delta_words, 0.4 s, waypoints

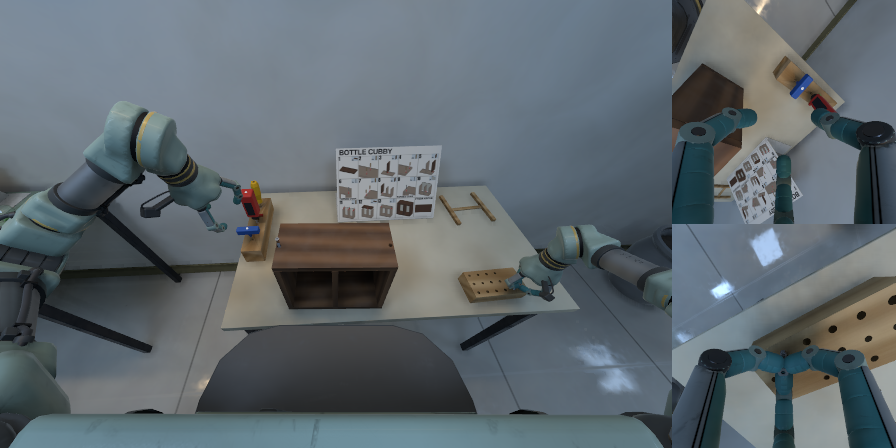R 573 668 316, 0 100 0, -59 1 81, 2, tips 0 -9 131, 7 4 131, -8 5 131. L -277 386 380, -1 95 32, -96 -10 28, 64, tips 0 40 146, 34 -20 146, -35 -20 147. Base. Head 0 49. Camera 730, 0 75 66, 100 0 0

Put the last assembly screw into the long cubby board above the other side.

R left 8 up 64 away 1 ccw 2 open 13t500518483i477486475m524487474 L right 0 open 1t500500501i500501500m500500500 B500500500
